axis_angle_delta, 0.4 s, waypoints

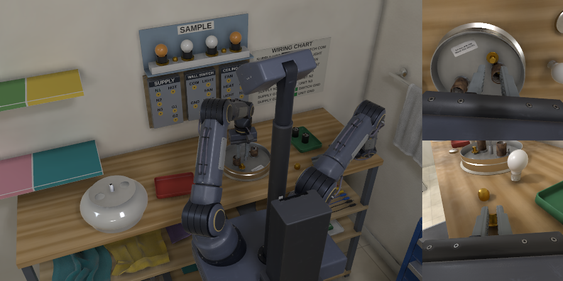R 389 -423 889, 38 85 -36, 91 -41 0, 13. L 466 -108 960, 0 0 -100, 16 99 0, 25. Base. Camera -819 460 2042, 77 -26 -58, -34 -94 -3

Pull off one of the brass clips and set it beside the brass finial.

right position: -0.3 -0.7 -0.3; rotation: -0.89 0.40 -0.22 0.4; gripper: 1.0
left position: 0.0 0.0 0.0
base: 0.0 0.0 0.0
